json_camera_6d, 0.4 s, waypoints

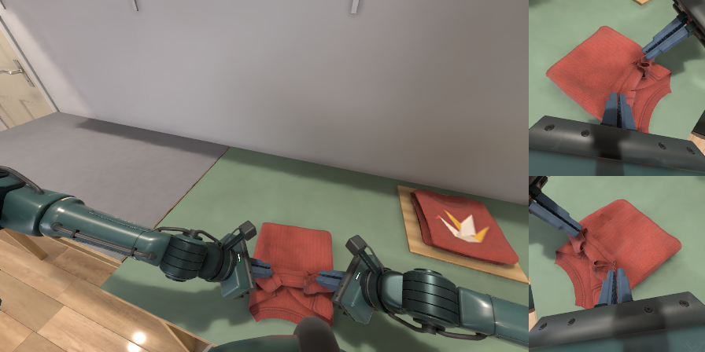R 133 229 478, -48 27 84, 63 -56 54, 5. L 2 215 489, 64 40 65, 28 67 -69, 4. Base. Head 11 39. Camera 535, 0 -78 -63
{"right": {"position": [0.133, 0.229, 0.478], "rotation": [-0.613, -0.783, -0.102, 0.627, -0.561, 0.540], "gripper": 0.005}, "left": {"position": [0.002, 0.215, 0.489], "rotation": [0.713, -0.624, -0.321, 0.279, 0.672, -0.686], "gripper": 0.004}, "base": [0.000, 0.000, 0.000], "head": [0.199, 0.682]}

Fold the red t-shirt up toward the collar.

{"right": {"position": [0.132, 0.234, 0.479], "rotation": [-0.620, -0.778, -0.104, 0.620, -0.566, 0.543], "gripper": 0.000}, "left": {"position": [0.003, 0.220, 0.491], "rotation": [0.713, -0.620, -0.328, 0.276, 0.677, -0.682], "gripper": 0.000}, "base": [0.000, 0.000, 0.000], "head": [0.199, 0.682]}
